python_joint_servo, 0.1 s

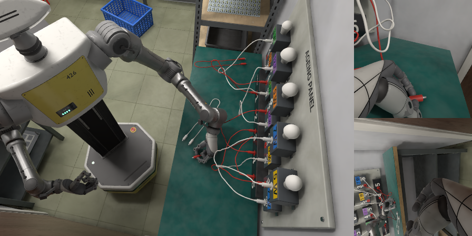R joints -41 12 4 125 97 -64 50, 265 -158 868, 14 94 32, 70 13 -70, 10, tips 17 32 122, 18 70 123, 7 47 80, -11 43 71. L joints 4 34 -7 100 78 -64 0, 522 263 804, -23 -63 -74, -94 35 0, 0, tips 18 -38 122, 20 -60 124, 7 -47 76, -11 -44 68. Torso joints 796. Base. Camera 693 -6 1868, -34 29 -90, 69 72 -2
right.servo_j([-0.712, 0.210, 0.067, 2.186, 1.689, -1.124, 0.870])
right.gripper.move(0.010)
right.move_thumb(0.017, 0.032, 0.122)
right.move_index(0.018, 0.070, 0.123)
right.move_middle(0.007, 0.047, 0.080)
right.move_ring(-0.011, 0.043, 0.071)
left.servo_j([0.071, 0.599, -0.128, 1.744, 1.356, -1.114, -0.008])
left.gripper.move(0.000)
left.move_thumb(0.018, -0.038, 0.122)
left.move_index(0.020, -0.060, 0.124)
left.move_middle(0.007, -0.047, 0.076)
left.move_ring(-0.011, -0.044, 0.068)
torso.move(0.796)
base.move(0.000, 0.000, 0.000)

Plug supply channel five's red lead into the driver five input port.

right.servo_j([-0.711, 0.210, 0.066, 2.187, 1.688, -1.124, 0.871])
right.move_ring(-0.011, 0.044, 0.071)
left.servo_j([0.071, 0.598, -0.128, 1.741, 1.357, -1.114, -0.010])
left.move_thumb(0.019, -0.051, 0.117)
left.move_index(0.022, -0.048, 0.117)
left.move_middle(0.007, -0.047, 0.073)
left.move_ring(-0.011, -0.044, 0.065)
